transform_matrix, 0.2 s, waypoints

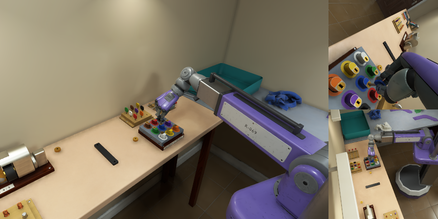R 622 217 108, 32 11 -94, -43 90 -4, 0, tips 15 39 121, 23 54 121, 6 53 123, -8 28 64, -17 31 57. Base. Camera -134 577 684, 76 -37 -54, -39 -92 8
matrix: -0.847 -0.428 0.316 0.622 -0.414 0.903 0.113 0.217 -0.334 -0.035 -0.942 0.108; gripper: 0.000; thumb: 0.015 0.039 0.121; index: 0.023 0.054 0.121; middle: 0.006 0.053 0.123; ring: -0.008 0.028 0.064; little: -0.017 0.031 0.057
base: 0.000 0.000 0.000

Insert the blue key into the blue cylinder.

matrix: -0.846 -0.428 0.317 0.622 -0.414 0.903 0.113 0.217 -0.335 -0.036 -0.942 0.102; thumb: 0.016 0.053 0.116; index: 0.022 0.049 0.119; middle: 0.006 0.046 0.120; ring: -0.008 0.028 0.063; little: -0.016 0.030 0.057
